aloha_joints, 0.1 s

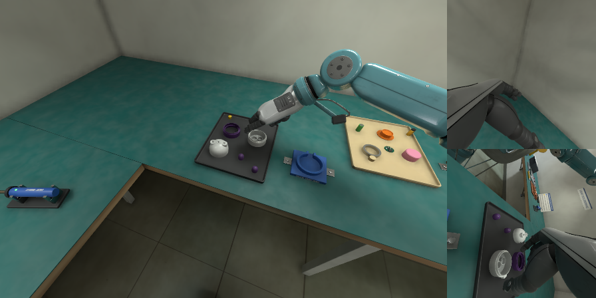R joints 99 33 -81 82 113 -58 -85, 611 -57 65, 42 23 -88, -46 89 2, 45, tips 15 6 124, 16 87 126, 6 44 74. L joints 153 42 -84 117 74 -98 143, 530 153 432, 69 -45 -56, -57 -82 -4, 96, tips 15 12 123, 21 -106 124, 4 -106 125. Torso joints 157. Base. Camera 215 8 406, 66 7 -75, 10 -99 0
[2.673, 0.729, -1.467, 2.033, 1.292, -1.711, 2.504, 1.00, 0.015, 0.012, 0.123, 0.021, -0.106, 0.124, 0.004, -0.106, 0.125, 1.721, 0.572, -1.408, 1.439, 1.980, -1.017, -1.492, 0.47, 0.015, 0.006, 0.124, 0.016, 0.087, 0.126, 0.006, 0.044, 0.074, 0.157, 0.000, 0.000, 0.000]

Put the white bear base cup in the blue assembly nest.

[2.673, 0.729, -1.467, 2.034, 1.292, -1.711, 2.504, 1.00, 0.015, 0.012, 0.123, 0.021, -0.106, 0.124, 0.004, -0.106, 0.125, 1.695, 0.571, -1.410, 1.437, 1.968, -1.002, -1.504, 0.47, 0.015, 0.005, 0.124, 0.016, 0.088, 0.126, 0.006, 0.044, 0.074, 0.157, 0.000, 0.000, 0.000]
